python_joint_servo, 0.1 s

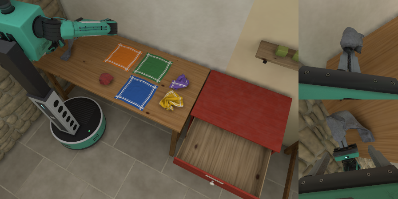R joints 60 35 -98 106 -109 33 -87, 466 17 1059, 3 67 -75, -38 -68 -62, 95. L joints -18 3 -13 94 150 -9 167, 504 118 974, 95 -30 -11, -30 -70 -65, 4. Torso joints 937. Base. Camera -707 -1181 2385, 48 20 -85, 33 -94 -4
right.servo_j([1.055, 0.608, -1.712, 1.852, -1.907, 0.583, -1.526])
right.gripper.move(0.095)
left.servo_j([-0.323, 0.045, -0.222, 1.638, 2.617, -0.164, 2.911])
left.gripper.move(0.004)
torso.move(0.937)
base.move(0.000, 0.000, 0.000)

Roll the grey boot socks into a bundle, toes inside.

right.servo_j([1.055, 0.609, -1.712, 1.853, -1.909, 0.584, -1.524])
left.servo_j([-0.367, 0.048, -0.208, 1.674, 2.554, -0.178, 2.833])
left.gripper.move(0.000)
